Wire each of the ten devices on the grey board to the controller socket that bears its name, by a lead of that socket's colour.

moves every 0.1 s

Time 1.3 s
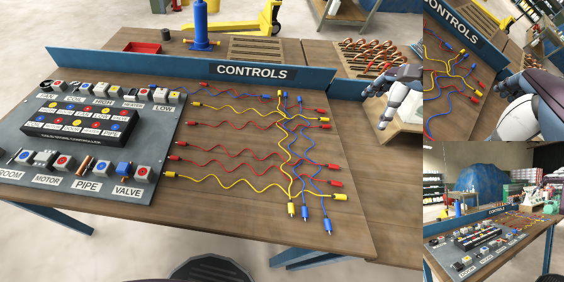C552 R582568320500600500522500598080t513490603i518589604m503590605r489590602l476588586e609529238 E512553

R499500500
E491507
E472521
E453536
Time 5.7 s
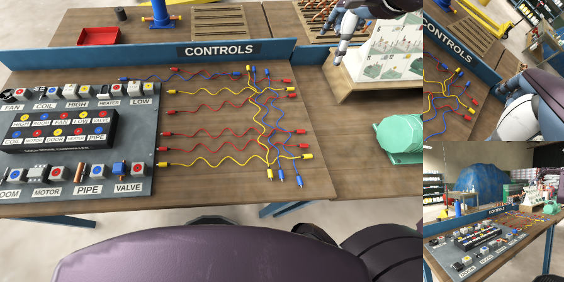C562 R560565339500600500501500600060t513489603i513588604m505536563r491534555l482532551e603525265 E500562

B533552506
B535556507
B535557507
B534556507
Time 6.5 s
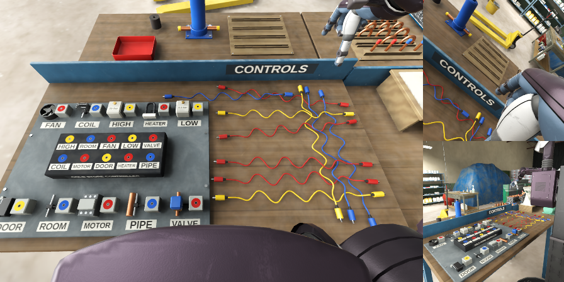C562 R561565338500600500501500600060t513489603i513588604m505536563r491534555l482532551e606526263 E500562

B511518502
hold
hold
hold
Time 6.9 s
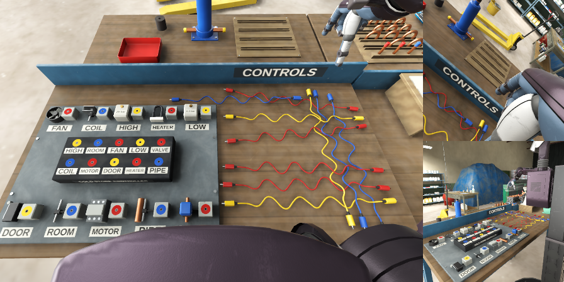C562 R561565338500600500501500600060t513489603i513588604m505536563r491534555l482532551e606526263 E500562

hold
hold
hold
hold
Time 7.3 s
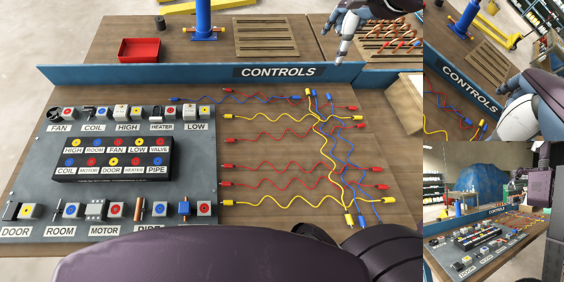C562 R560565339500600500501500600060t513489603i513588604m505536563r491534555l482532551e605526264 E500562

hold
R501499499t500501500i500499500
R508498501t500512501i500488501
R519497503t500513501i500488501
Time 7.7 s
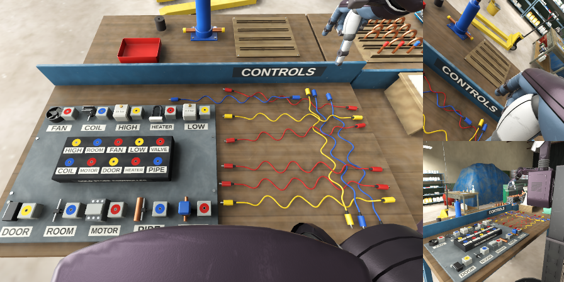C562 R562564339500600500501500600055t513492604i513584606m505536563r491534555l482532551e605526264 E500562

R533497505501502498500t500515501i500490500
R545498507501505496500t500512500i500491499
R555499509502507492500t500513500i500490500
R562501510503509489500t500513500i500489500
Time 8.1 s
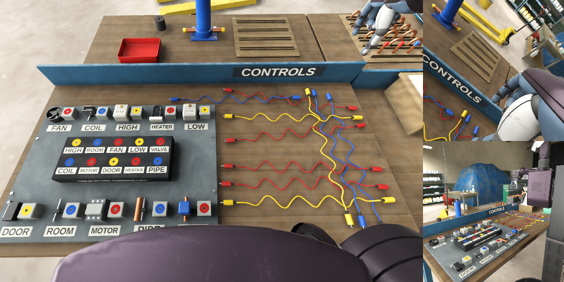C562 R580564342505600501507498600031t513509605i513569605m505536563r491534555l482532551e608530259 E500562

R562510510502509486500t500504500i500496500e504507492
R559521509502509484500t501518496i502481496m500500498r500500498l500501498e503507495
R549534509501507482500t500502500i500495500m500501500r501500500l500500499
R538545507500505480500t500502500
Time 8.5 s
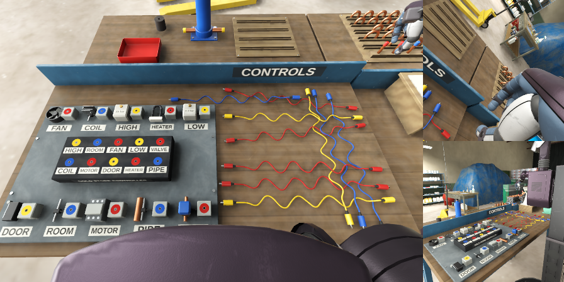C562 R605572345526597501518494598009t513524603i514554604m505536562r492534554l482533549e609534257 E500562

R527553506499502479500t501512497i501488497m500500499r500501500e500519509
R519557504499500479500t499498500i499502500m500500501r500500501e498521514
R514558503498499479500e496518516
R511558502497497480500t499492502m500500501e494520520
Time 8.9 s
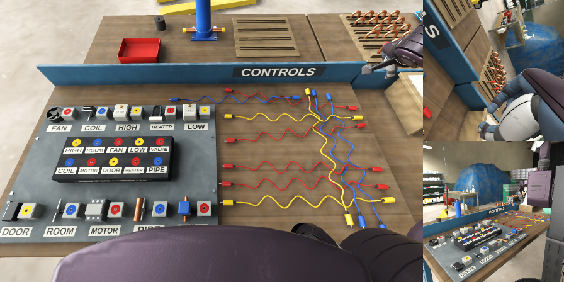C562 R616594347553585498517491598010t513523603i513555605m505537562r492534555l482532550e608541262 E500562

R511558503495495481500
R511559503494494482500
R512557502495494484500e488530522
R512556501495494486500e487531519
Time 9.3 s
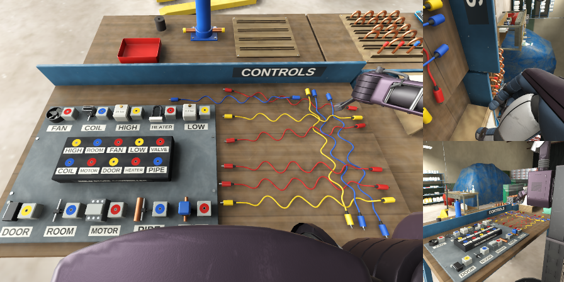C562 R622618348573568497508496600016t512520604i513559605m505537563r492534556l482532550e604551272 E500562

R511548501496495490500e486527518
R508539501497496494500
R506528500
R503516500
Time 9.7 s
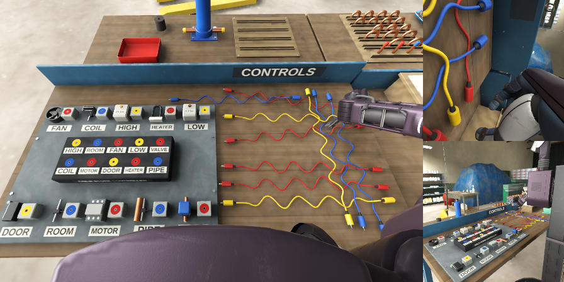C562 R626635349580560498502500600016t512520605i513559605m505537563r492534556l482532550e599561278 E500562

R501507499
hold
hold
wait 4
R499498499
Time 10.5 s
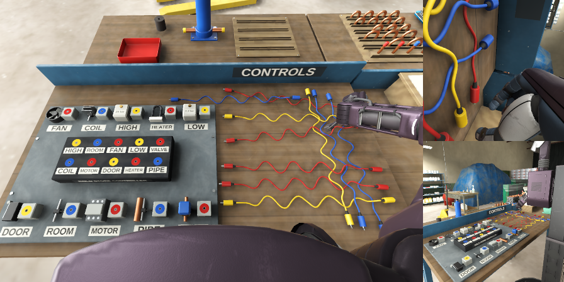C562 R627637349580560498502500600016t512520605i513559605m505537563r492534556l482532550e598562279 E500562

hold
hold
hold
R503506500
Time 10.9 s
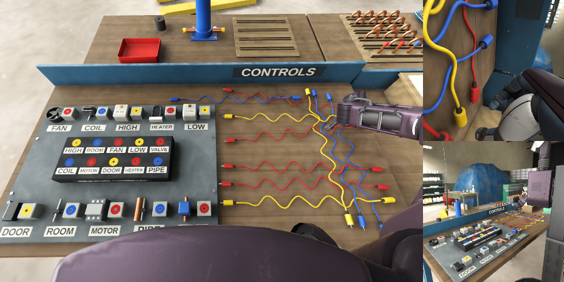C562 R627637349580561498502500600016t512520605i513559605m505537563r492534556l482532550e598562278 E500562

R506513501
R508517501
R507517500
R504515500
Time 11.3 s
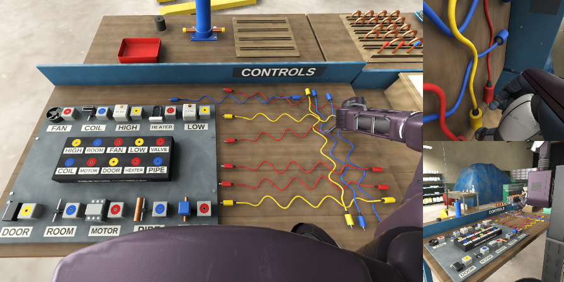C562 R630644349580560498503500600016t512520605i513559605m505537563r492534556l482532550e596567280 E500562

R501512500
R500506500
hold
R499499499
hold
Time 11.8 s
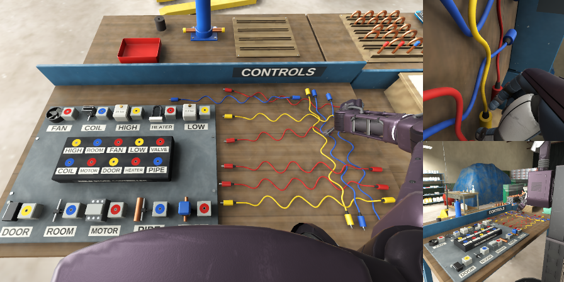C562 R631647349580560498502500600016t512520605i513559605m505537563r492534556l482532550e594569281 E500562

hold
R499500499
R499502499
R499502500
R499502500
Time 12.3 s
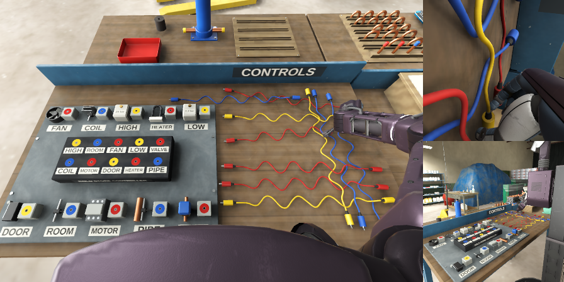C562 R631648349580560498502500600016t512520605i513559605m505537563r492534556l482532550e593570281 E500562

R499502499
R499502499
R499499499
hold
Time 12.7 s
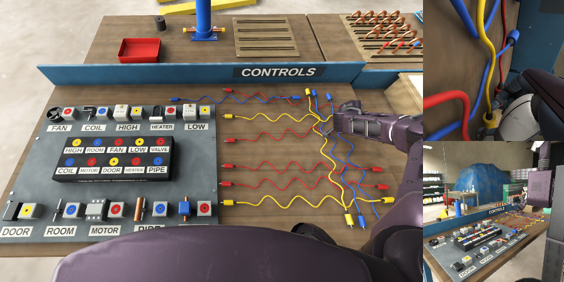C562 R631648349580560498502500600015t512520604i512559605m505537563r492534556l482532550e593570282 E500562

hold
hold
Rt501500500
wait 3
R499499500501499500500t501501500
Rt501505500i500496500
hold
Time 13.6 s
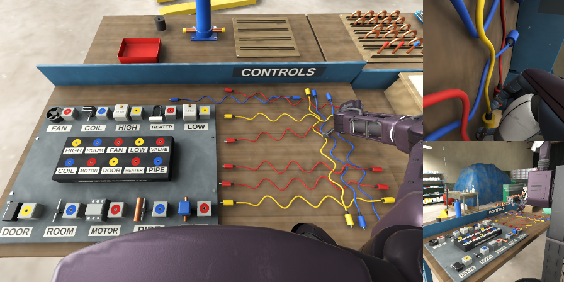C562 R631648349580561499502499600014t512520604i513559605m505537563r492534556l482532550e594570281 E500562

R500499499t501505500i500496500
Rt500504500i500496500
Rt500504500i500496500
Rt500504500i500496500
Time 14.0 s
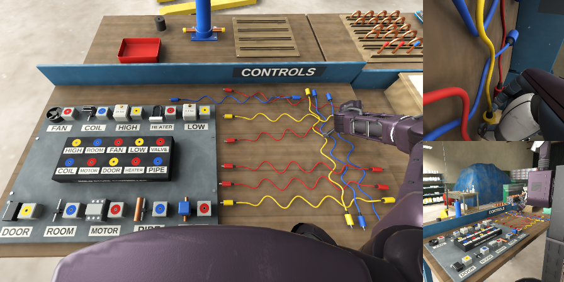C562 R631648349580561499502499600007t512526605i513554605m505537563r492534556l482532550e594570281 E500562

Rt501505500i501495500
Rt501501500i500499500
Rt501505498i501494498m500500499r500500499
Rt501510496i501490496m500500497r500500497l501501498
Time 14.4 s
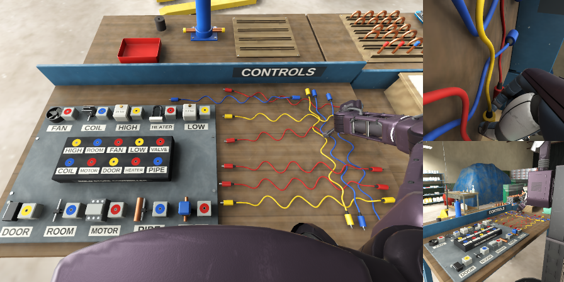C562 R631648349580561499502499600005t512527605i513552606m505537562r492534556l482532550e594570281 E500562

Rt502512496i502489496
Rt501510497i501492497m500500497
R498494499t501506499i501496499m500500497r500500498l500500498
R498486499t500505499i500497499r499500498
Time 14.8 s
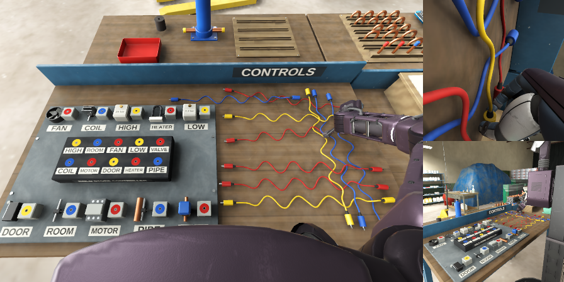C562 R631647349580561499502499600004t512528604i513551605m505537559r492534553l483533547e594570281 E500562

R496477498m500500497r499500498l500500498
R491471497
R488473497t501504499i501495499r500501499l500501499
R488478497t501505499r500501499
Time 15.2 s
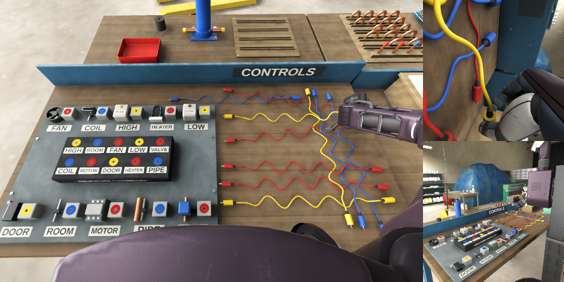C562 R628637349580561499501499600004t512528604i513552605m505537556r491534551l482534545e599563277 E500562

R492487498t501504499
R496494499r500501499
hold
R499499499
hold
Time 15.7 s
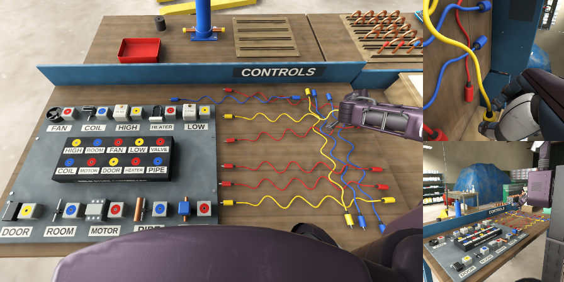C562 R626634348580561499502499600004t512527604i513552605m505537556r492535550l482534545e600561276 E500562

hold
R496495499
R493488498
R486477496499500501500
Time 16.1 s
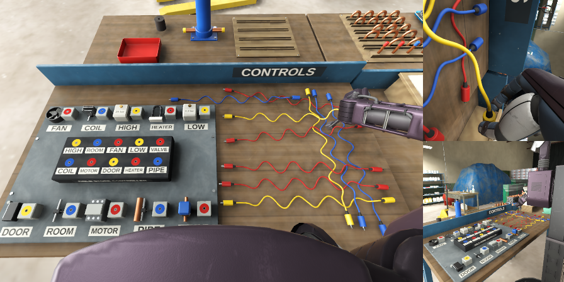C562 R624631348580561499502499600004t512527604i513552605m505537556r492535550l482534545e601560275 E500562

R478468495498499503500e509480490
R467463492497497505500e510476488
R455462489496496507500t501506498
R444469487495496509500t501507498i501493498m500500499l500500499
